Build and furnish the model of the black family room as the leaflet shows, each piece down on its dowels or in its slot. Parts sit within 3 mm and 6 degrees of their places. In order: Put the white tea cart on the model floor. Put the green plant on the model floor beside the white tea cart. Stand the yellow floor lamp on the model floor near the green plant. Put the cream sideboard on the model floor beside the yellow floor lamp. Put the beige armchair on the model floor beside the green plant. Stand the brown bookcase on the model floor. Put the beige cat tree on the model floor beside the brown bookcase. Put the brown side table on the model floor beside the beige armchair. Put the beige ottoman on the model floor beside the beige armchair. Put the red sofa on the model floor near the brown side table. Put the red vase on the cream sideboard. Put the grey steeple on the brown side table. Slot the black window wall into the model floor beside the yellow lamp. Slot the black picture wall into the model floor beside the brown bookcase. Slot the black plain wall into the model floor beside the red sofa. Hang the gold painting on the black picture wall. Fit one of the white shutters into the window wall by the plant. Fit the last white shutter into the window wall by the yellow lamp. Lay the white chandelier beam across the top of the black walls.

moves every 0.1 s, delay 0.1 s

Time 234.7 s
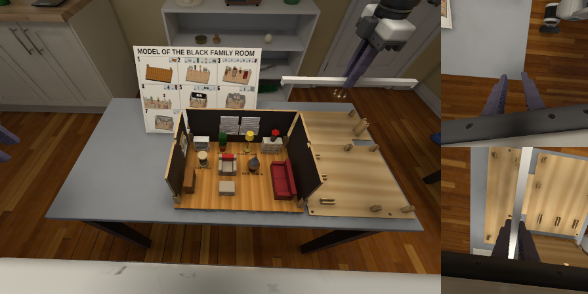C554 R591582366501600501497501400015e597517291 L400572298500600500521500402030e364531237 E502554

R457495475
R454501474
R453504474
R453504474
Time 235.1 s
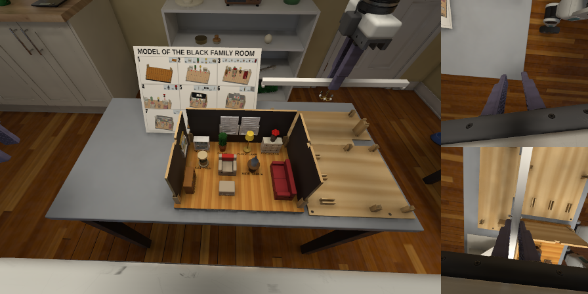C554 R573578356501600501497501400015e602512286 L400572298500600500521500402030e364531238 E502554

R452504473
R453504474e492492502
R453503474e488491504
R453503474e486493506
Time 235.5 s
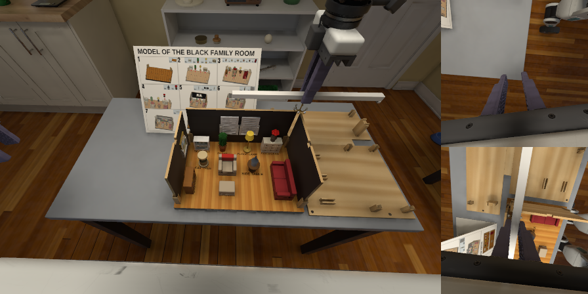C554 R553580344501600501497501400015e600509286 L400572298500600500521500402030e364531238 E502554

R453504474e483494507
R454504474e480494508
R455505474e478495508
R457507476
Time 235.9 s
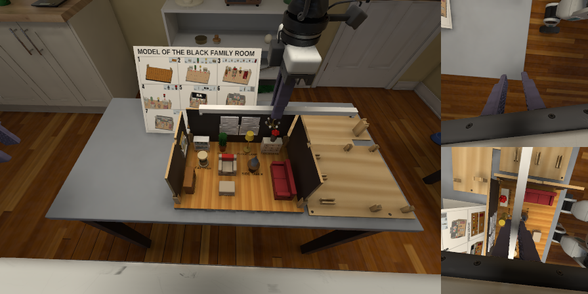C554 R530582331501600501497501400015e590505290 L400573298500600500521500402030e364531237 E502554

R464514480
R473520485
R485524492
R494524497
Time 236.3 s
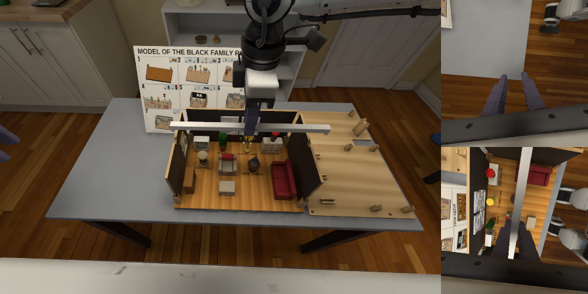C554 R516588323501600501497501400015e583506293 L400572298500600500521500402030e364531238 E502554

R498515499
hold
hold
hold
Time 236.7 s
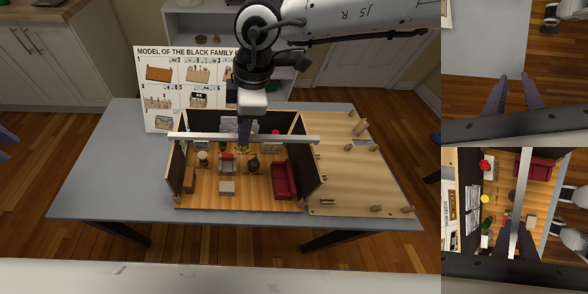C554 R514594322500600500497500400015e582509294 L400572298500600500521500402030e364531238 E502554

R500500500499500500500
R500502499497500500500
R499504498494500500500
R499505498495500500500
